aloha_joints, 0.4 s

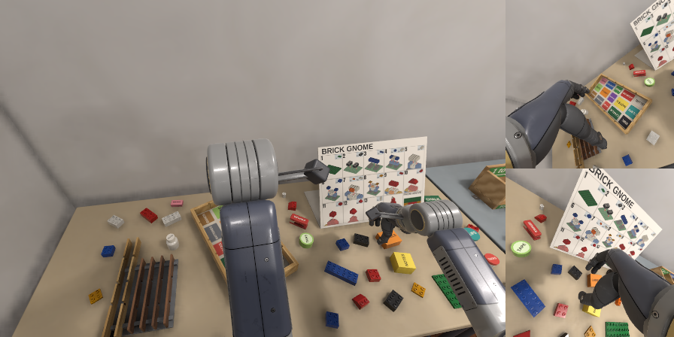R joints 86 45 -77 93 36 -65 14, 479 -440 156, -1 1 -100, 96 -28 -1, 47, tips 15 16 124, 23 78 125, 6 78 125, -10 40 66, -21 39 60. L joints -82 65 46 103 -66 -98 -1, 425 -49 381, 0 0 -100, -100 0 0, 96, tips 15 12 123, 21 -106 124, 4 -106 125, -13 -107 122, -28 -104 102. Torso joints 650. Base. Camera 116 -16 761, 75 -12 -65, -15 -99 0
[-1.425, 1.134, 0.801, 1.796, -1.161, -1.713, -0.019, 1.00, 0.015, 0.012, 0.123, 0.021, -0.106, 0.124, 0.004, -0.106, 0.125, -0.013, -0.107, 0.122, -0.028, -0.104, 0.102, 1.508, 0.780, -1.350, 1.622, 0.631, -1.138, 0.242, 0.49, 0.015, 0.016, 0.124, 0.023, 0.078, 0.125, 0.006, 0.078, 0.125, -0.010, 0.040, 0.066, -0.021, 0.039, 0.060, 0.650, 0.000, 0.000, 0.000]

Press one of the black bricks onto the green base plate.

[-1.426, 1.133, 0.802, 1.797, -1.160, -1.713, -0.018, 1.00, 0.015, 0.012, 0.123, 0.021, -0.106, 0.124, 0.004, -0.106, 0.125, -0.013, -0.107, 0.122, -0.028, -0.104, 0.102, 1.270, 0.747, -1.292, 1.273, 0.453, -0.934, 0.444, 0.50, 0.015, 0.015, 0.124, 0.023, 0.078, 0.125, 0.006, 0.078, 0.125, -0.010, 0.041, 0.066, -0.021, 0.039, 0.060, 0.651, 0.000, 0.000, 0.000]
